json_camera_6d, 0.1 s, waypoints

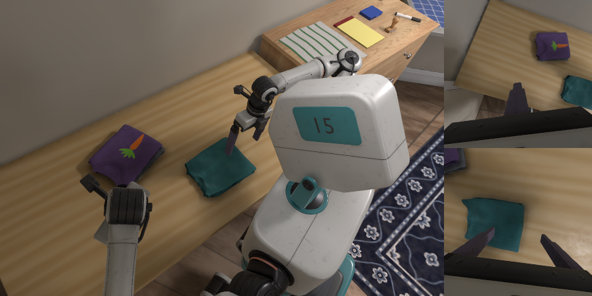R 74 -15 1186, -20 63 75, 75 -39 53, 128. L -245 179 798, -32 31 90, 45 -78 43, 0. Base. Camera 1027, 10 -57 -81
{"right": {"position": [0.074, -0.015, 1.186], "rotation": [-0.626, -0.674, 0.393, 0.753, -0.390, 0.530], "gripper": 0.128}, "left": {"position": [-0.245, 0.179, 0.798], "rotation": [-0.835, -0.539, -0.110, 0.449, -0.783, 0.429], "gripper": 0.000}, "base": [0.000, 0.000, 0.000]}

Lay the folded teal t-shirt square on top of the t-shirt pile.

{"right": {"position": [0.076, -0.014, 1.189], "rotation": [-0.626, -0.673, 0.393, 0.754, -0.393, 0.527], "gripper": 0.128}, "left": {"position": [-0.245, 0.179, 0.798], "rotation": [-0.835, -0.539, -0.110, 0.449, -0.783, 0.430], "gripper": 0.000}, "base": [0.000, 0.000, 0.001]}
